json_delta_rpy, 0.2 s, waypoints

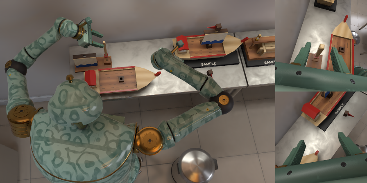R 491 -304 1129, 51 -29 -81, -44 -90 4, 79. L 541 60 1096, 20 -69 -69, -96 -27 0, 48. Base. Camera -173 -206 2342, 36 3 -93, 16 -99 2

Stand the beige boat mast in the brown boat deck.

{"right": {"position": {"x": 0.1, "y": -0.2, "z": 0.1}}, "left": {"position": {"x": 1.7, "y": -11.1, "z": -24.5}, "grip": 0.25}}
